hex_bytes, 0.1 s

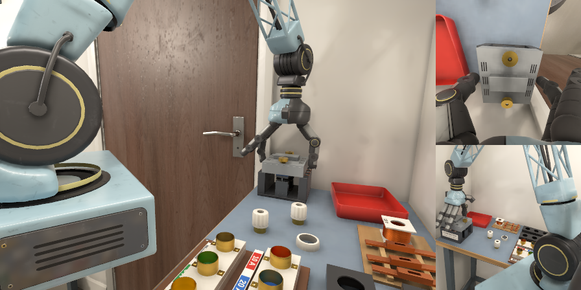R 205 158 698, -1 100 1, -90 -2 44, 121, tips 0 -73 176, 30 124 158, 0 71 178, -30 124 158. Camera 264, 0 17 99, 100 0 0

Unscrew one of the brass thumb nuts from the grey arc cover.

8008008008008008004438008338008008008008007DA800800800800
